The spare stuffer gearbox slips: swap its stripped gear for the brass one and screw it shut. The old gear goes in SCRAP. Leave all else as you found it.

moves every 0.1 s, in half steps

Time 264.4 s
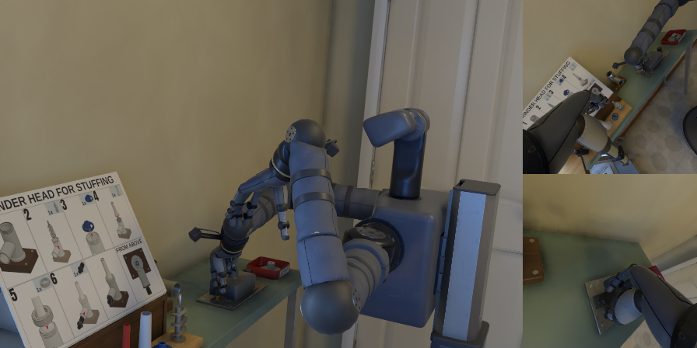C511 R482655661500600500470500595015t507525624i516567625m507543564r490540557l478541552e529599706 L507588570500600500572500430096t515512623i521394624m504394625r487393622l472396602e535600501

R500474500500486500500t505480501i499521500m500500506r500501505l500499503
R505464502500480500500t505484500i499516500m500500506r500500504l501498503
R519454510500476500500i499513500m500500505l501499503e517442528
R535446519500476500500t502497500i499504500r500500502e529412538
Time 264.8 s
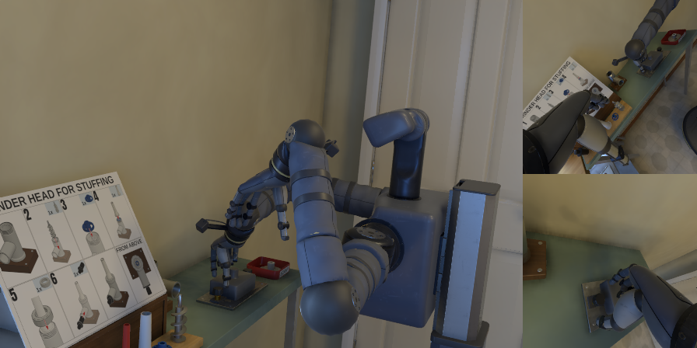C511 R483648662500600500457500590046t513505624i515589626m507543572r490540563l479539557e531592710 L507588570500600500572500430096t515512623i521394624m504394625r487393622l472396602e535600501

R555446526500476500500r500500502e543398546
R570450533500476500500t501500500i500498499r500500502l500500502e555398550
R581456538499476498500r500500502e561422558
R581464538499476498500i500499500e558454564
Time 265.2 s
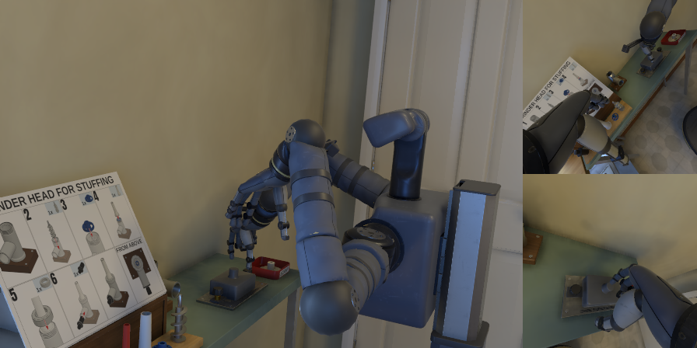C511 R497637668500600500442500581047t515504624i515589625m507543574r490540565l479539559e542572721 L507588570500600500571500430096t515512623i521394624m504394625r487393622l472396602e535600502

R575472536499476498500
R565480531499476498500
R550486524500476500500
R531492514500480500500
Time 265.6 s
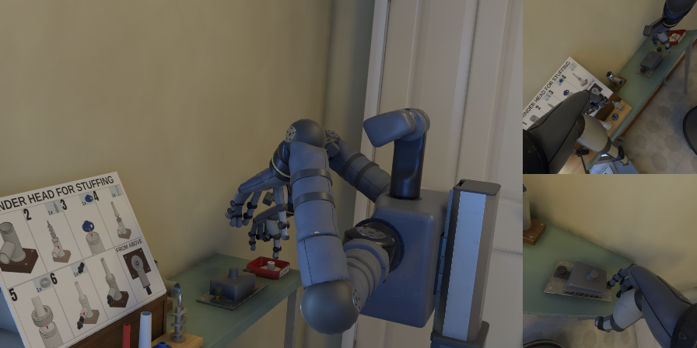C511 R510633674500600500430500571047t515504624i515589626m507543574r490540566l479539559e553568733 L507588570500600500571500430096t515512623i521394624m504394625r487393622l472396602e535600501

R513498506
hold
hold
hold
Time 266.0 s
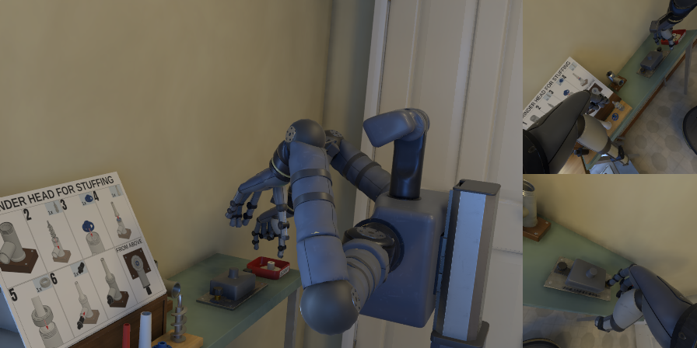C511 R513632676500600500425500566047t515504624i515589626m507543574r490540566l479539559e555568735 L507588570500600500572500430096t515512623i521394624m504394625r487393622l472396602e535600501

hold
hold
hold
hold
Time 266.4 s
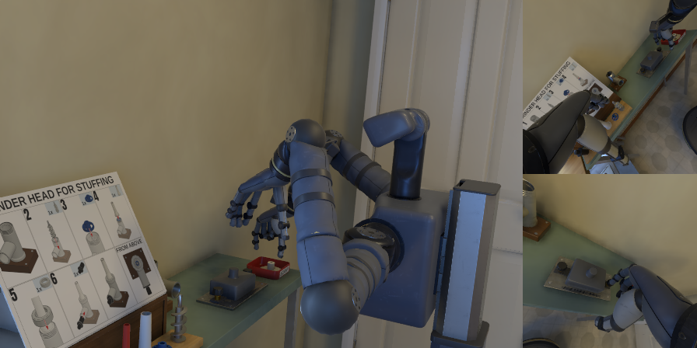C511 R513632676500600500425500566047t515504624i515589626m507543574r490540566l479539559e555568735 L507588570500600500572500430096t515512623i521394624m504394625r487393622l472396602e535600501

hold
hold
hold
hold
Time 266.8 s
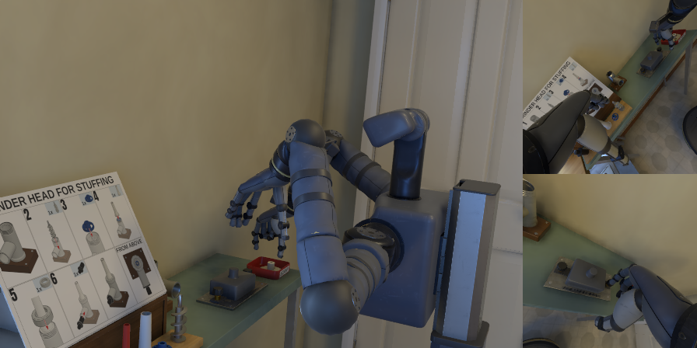C511 R513632676500600500425500566047t515504624i515589626m507543574r490540566l479539559e555568735 L507588570500600500571500430096t515512623i521394624m504394625r487393622l472396602e535600501

done
